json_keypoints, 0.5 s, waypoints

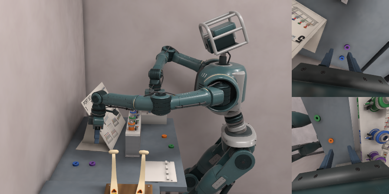R 378 -4 925, -1 0 -100, 99 14 -1, 45. L 617 325 879, 10 1 -100, -31 95 -2, 44. Base. Camera 189 1678 1525, 14 -95 -29, -99 -15 2
{"right": {"points": [379.3, -3.4, 1045.2, 346.0, -8.2, 925.5, 410.3, 0.9, 924.9]}, "left": {"points": [605.9, 323.3, 998.2, 607.4, 355.0, 878.2, 627.5, 294.5, 879.4]}, "base": [0.0, 0.0, 0.000]}

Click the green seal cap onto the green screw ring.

{"right": {"points": [282.9, 97.4, 988.5, 249.6, 92.7, 868.8, 313.9, 101.7, 868.2]}, "left": {"points": [616.6, 360.9, 941.6, 614.4, 393.1, 821.7, 644.2, 336.7, 823.0]}, "base": [0.1, 0.0, 0.000]}
